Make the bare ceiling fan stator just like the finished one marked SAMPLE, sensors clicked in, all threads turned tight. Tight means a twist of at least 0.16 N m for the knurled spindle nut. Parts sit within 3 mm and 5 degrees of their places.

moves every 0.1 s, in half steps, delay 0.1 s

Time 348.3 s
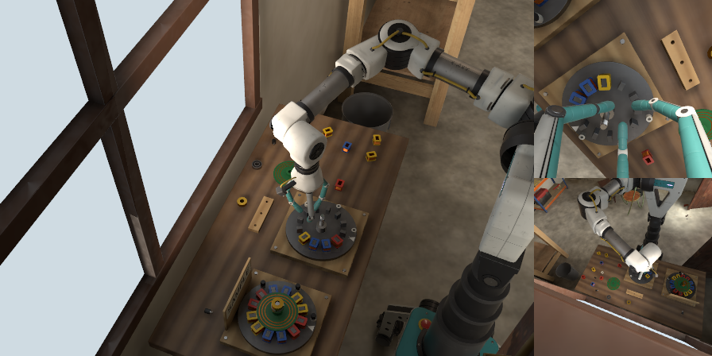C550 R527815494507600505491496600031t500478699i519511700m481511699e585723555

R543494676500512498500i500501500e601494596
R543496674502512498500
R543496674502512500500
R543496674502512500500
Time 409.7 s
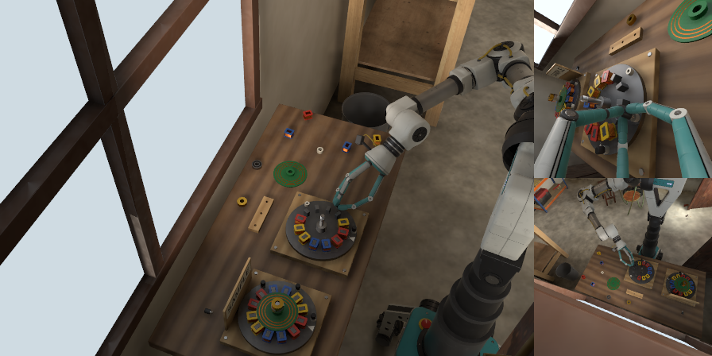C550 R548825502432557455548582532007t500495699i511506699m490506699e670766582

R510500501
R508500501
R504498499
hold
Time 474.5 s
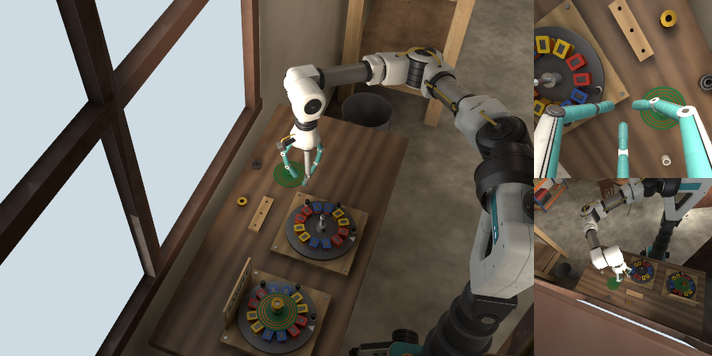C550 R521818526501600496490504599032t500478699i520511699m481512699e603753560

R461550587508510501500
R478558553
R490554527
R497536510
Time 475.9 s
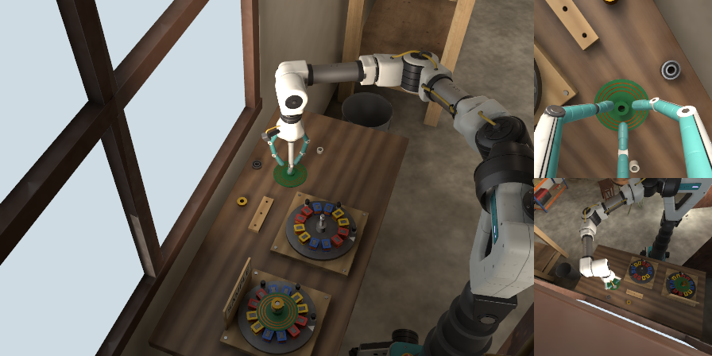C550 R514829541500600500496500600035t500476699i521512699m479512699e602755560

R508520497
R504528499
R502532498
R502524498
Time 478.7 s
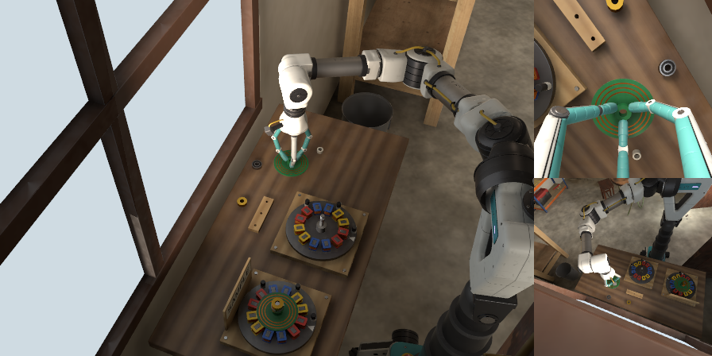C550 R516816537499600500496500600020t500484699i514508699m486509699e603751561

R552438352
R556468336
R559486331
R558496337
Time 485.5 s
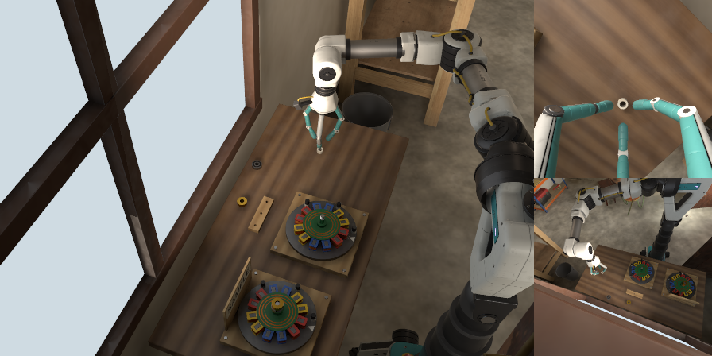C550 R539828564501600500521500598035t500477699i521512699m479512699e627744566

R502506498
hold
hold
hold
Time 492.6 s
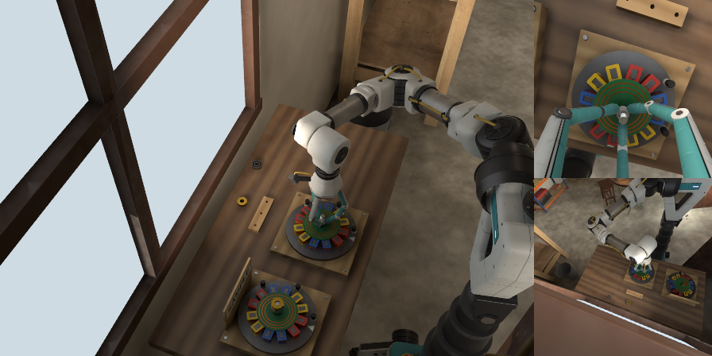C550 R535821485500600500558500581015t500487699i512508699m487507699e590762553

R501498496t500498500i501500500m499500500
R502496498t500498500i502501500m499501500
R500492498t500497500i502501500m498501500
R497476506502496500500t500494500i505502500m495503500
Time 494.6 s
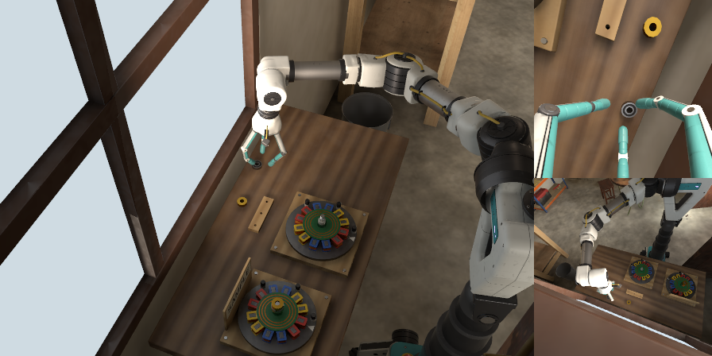C550 R492827547490599505414489549046t500471699i525515699m474515699e587754554

hold
hold
hold
hold
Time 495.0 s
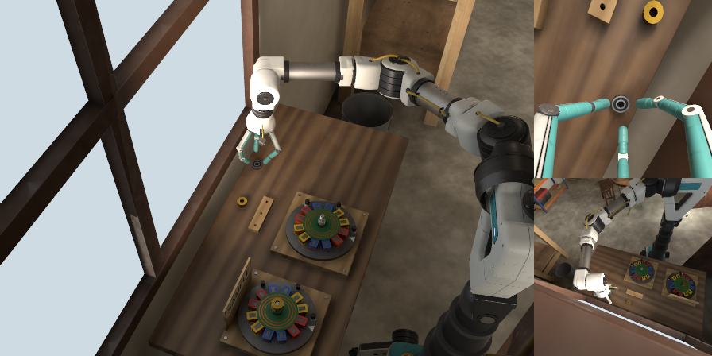C550 R489829549490599505412489546046t500471699i525515699m474515699e586754553

R503510494
R505524493500500502500
R505534493
R505536495
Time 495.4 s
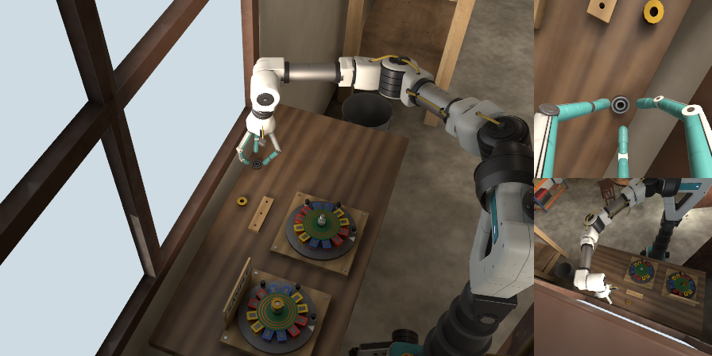C550 R489830549490599506412488546046t500471699i525515699m474515699e586755553

R502526498
R502514498
hold
hold
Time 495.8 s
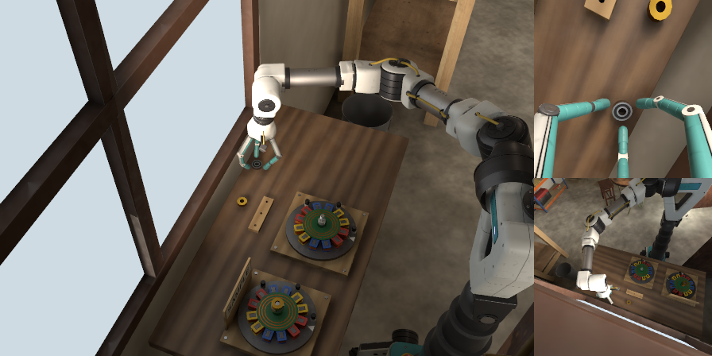C550 R489835549489599505412488546046t500471699i525515699m474515699e587757553

hold
hold
R503498496502500500500t500504500i497498500m504498500
hold
Rm504498500
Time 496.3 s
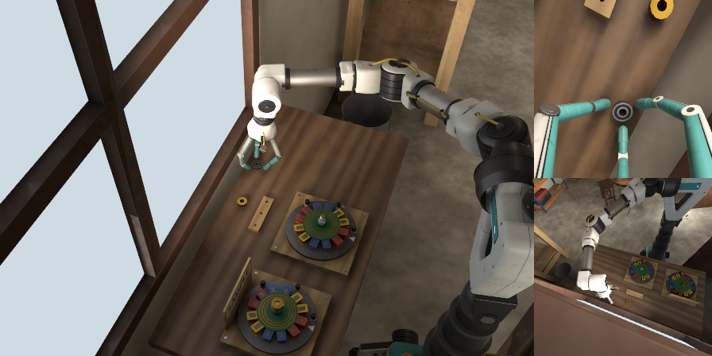C550 R490836549489599506412488546040t500474699i523513699m477513699e587757553

Rt500504500i497498500m504498500
R500498498m504498500
Rt500504500i497498500m504498500
Rt500504501i497498501m504498501
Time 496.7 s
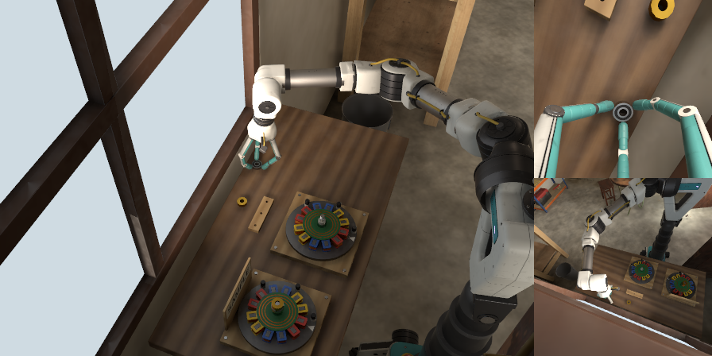C550 R490836549489599506412488546031t500478699i520511699m482511699e587757553

Ri497498501m504498501
Rt500499500i496498500m504497500
Rt500503499m504497498
Rt500507498i492496497m509494496
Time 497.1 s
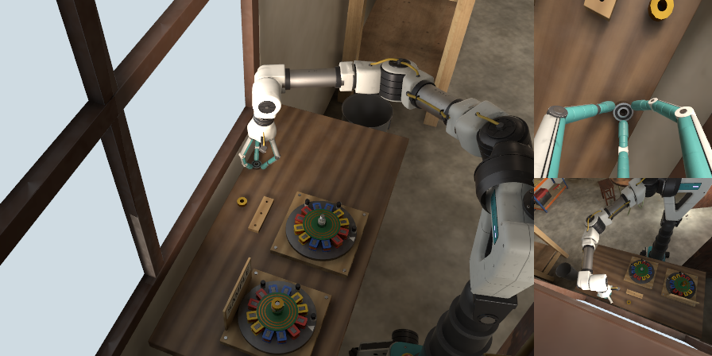C550 R489836549489599506412487546028t500479700i518510700m483510700e587757553

R502494498t500512497i488494496m513493495
R505472497i488493496
R507440495
R512396488t500509497m512492495
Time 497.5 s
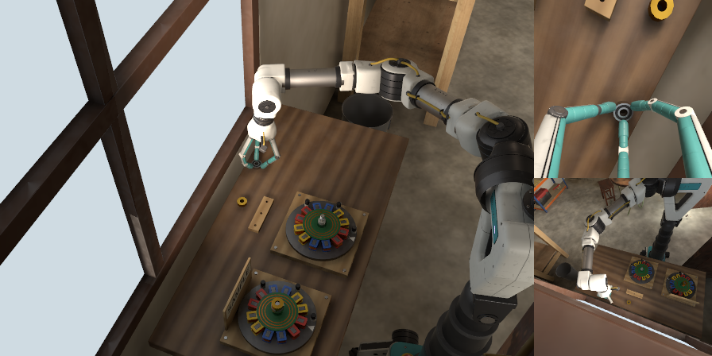C550 R490833549489599506412487546019t500484698i514508698m487509699e587756553

R522364475t500508498i490495497m511492496
R540356447t500504499i495498499m505497499
R561370414t500495503i505503503m494504504
R569410405t500498503i502502504m497502504
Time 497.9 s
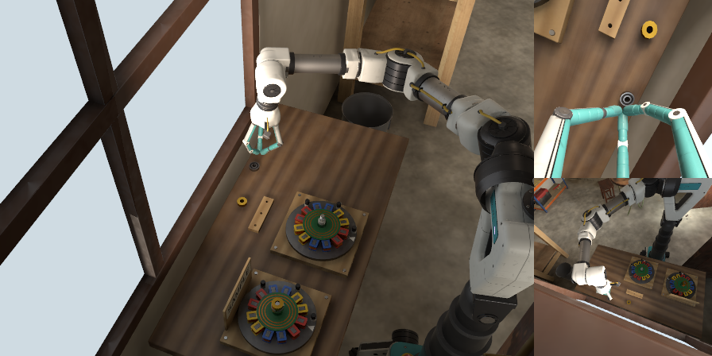C550 R493816545489599506412487546001t500492696i506503696m496502696e589751555

R553448427i501501503m499501503
Rt500503501i497499501
Rt500505500i495497500m504498500
Rt500505500i495497500m504497500
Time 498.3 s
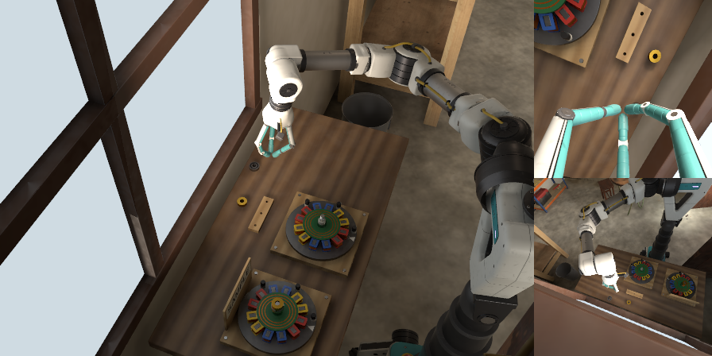C550 R501808534489599507412487546004t500490700i507504700m494504699e593747558

Rt500505500i496497500m504498500
Rt500502499i498499499m501499499
R502484500500502500500t500495500i504503500m495503500
R501470504500504500500t500477501i520512501m479512501
R503466521498518500500t500461500i534520500m466520500
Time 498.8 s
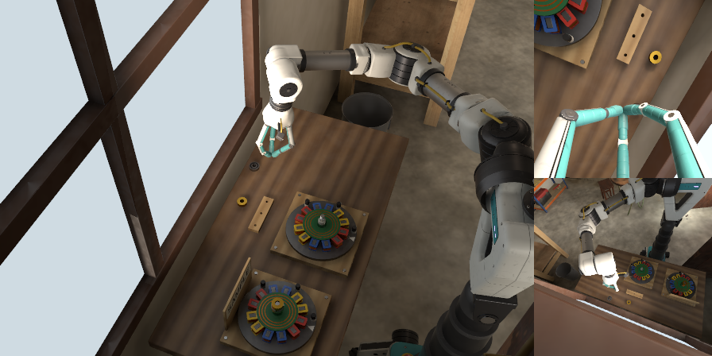C550 R501807534489599506412487546002t500492699i506503700m494503700e593747558

R502480541494538497500t500465499i532518499m468518499
R500518553491562495500m481511498
R497562550487582492500
R494594538487590490500
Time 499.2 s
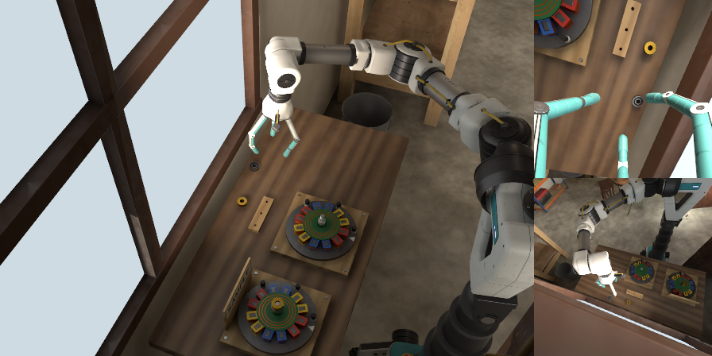C550 R501805540492600505423490564086t500450699i543524700m457524700e592747558

R495606523489590490500
R494598513491576493500
R497584508495560493500
R498568502497538495500
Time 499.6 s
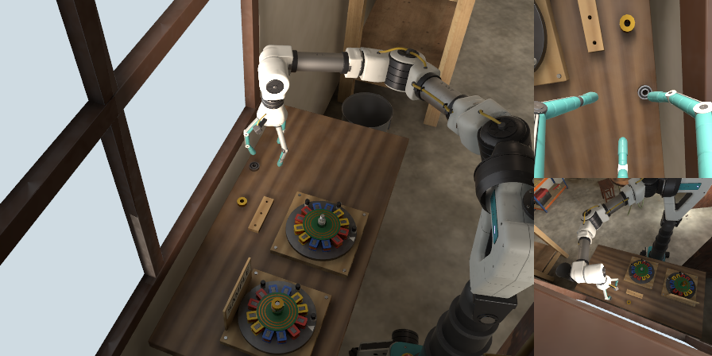C550 R500821544499600501459499591087t500450699i543525700m456525699e590753555

R498554500
R498536498500508500500
R498520498
hold
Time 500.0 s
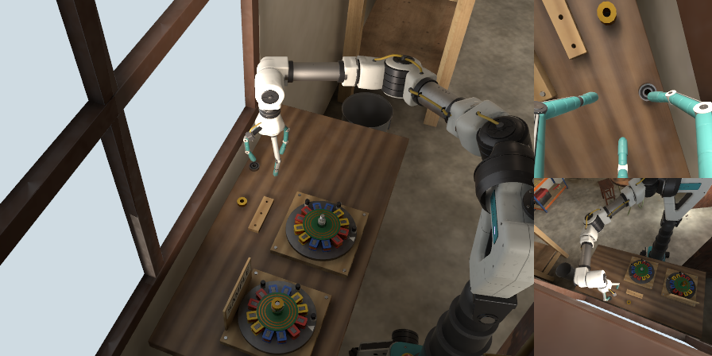C550 R500829545500600500470500595087t500450699i543525700m456525699e589756554

hold
hold
R502496498
hold
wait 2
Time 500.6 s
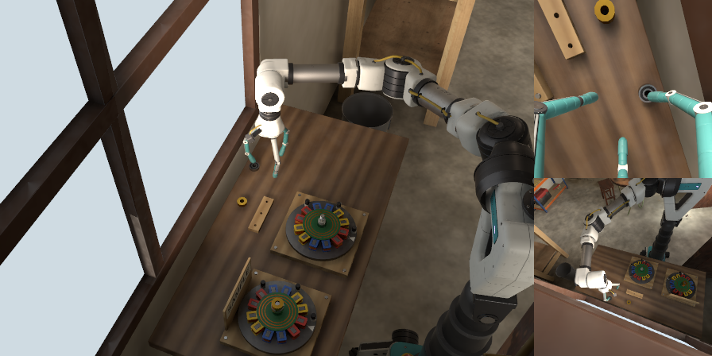C550 R500830545500600500470500595087t500450699i543525700m456525699e589756554

R503494496
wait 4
R500498498
R500502498
R500508498
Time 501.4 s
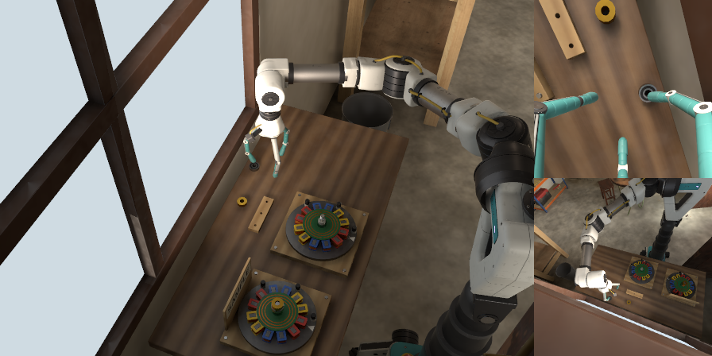C550 R500830545500600500470500595087t500450699i543525700m456525699e589756554

R502512498
R502514498
R502512498
R500512498
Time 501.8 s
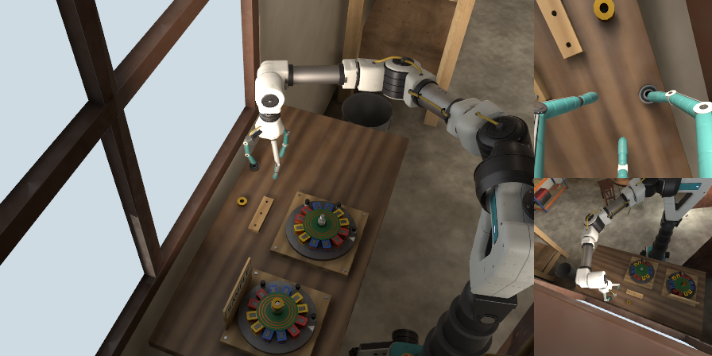C550 R500832545500600500470500595087t500450699i543525700m456525699e589757554

R500512498
R503512496
R507508495
R511504494
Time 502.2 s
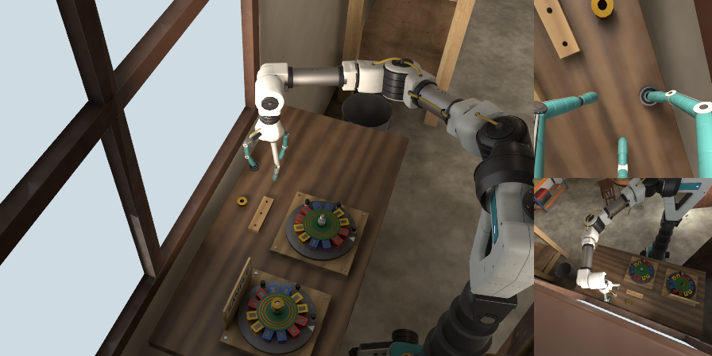C550 R500834545500600500470500595087t500450699i543525700m456525699e589757554

R513500492
R514498490
R514498490
R514496490
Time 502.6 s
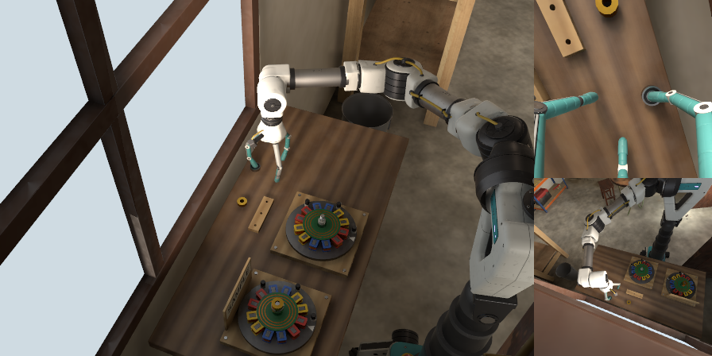C550 R501835544500600500470500595088t500450699i544525700m456525699e590757554

R516496490
R515496492
R515496492
R514496490
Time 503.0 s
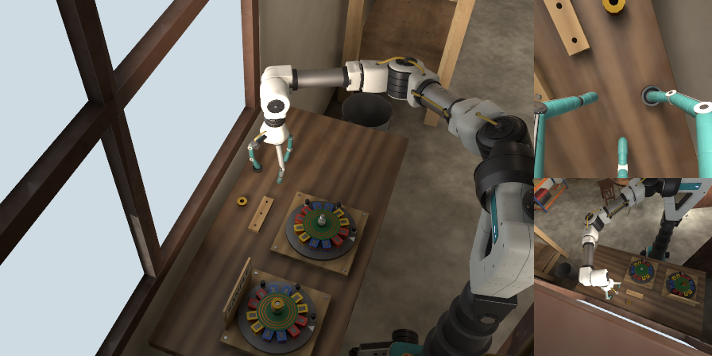C550 R503835543500600500470500595088t500450699i544525700m456525699e592757555

R514498490
R514498490
R516498490
R513498492
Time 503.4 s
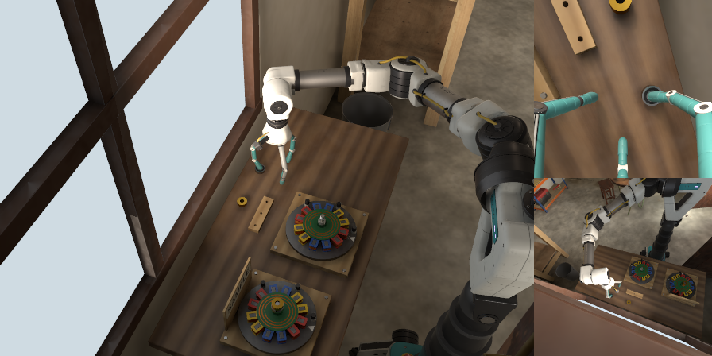C550 R505835541500600500470500595088t500450699i544525700m456525699e594757556

R511498494
hold
hold
hold
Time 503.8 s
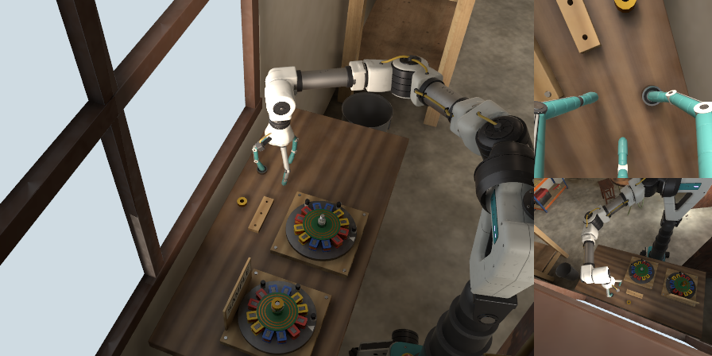C550 R506835541500600500470500595088t500450699i544525700m456525699e595757556

hold
Ri500500499
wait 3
R498496498
R498492500502502500500
R498480500i500500501
R500468498
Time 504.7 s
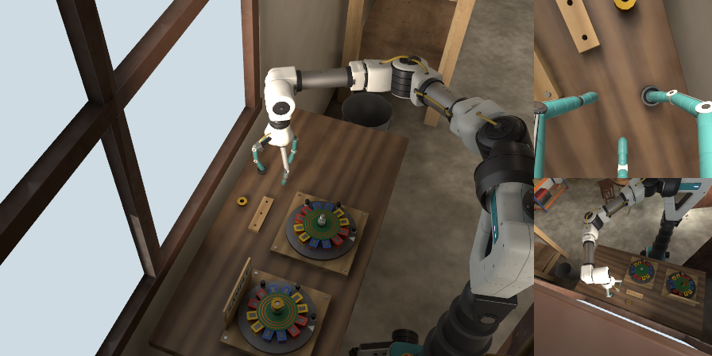C550 R506834541500600500471500596088t500450699i544525699m456525699e594757556

R500454498
R502446498500500500500
R500454498
hold
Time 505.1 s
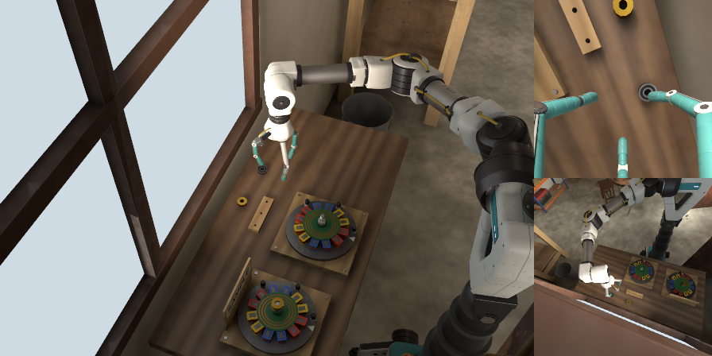C550 R506828541500600501471499596088t500450699i544525700m456525699e594755557

hold
hold
hold
hold
R488500500500496500500t500506500i495497500m505497500
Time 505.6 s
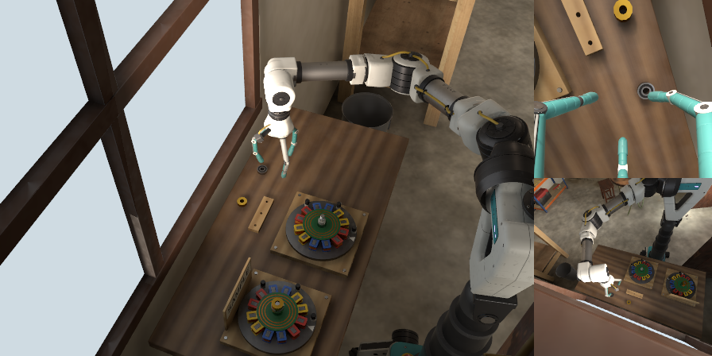C550 R506826541500600500471500596088t500450699i544525700m456525699e594754557

R475504502500486500500t500511500i490495500m510495500
R469506504500464500500t500512500i490494500m511494500
R473506504500438500500t500512500i489494500m510494500
R477504503500412500500t500505500i495497500m504497500
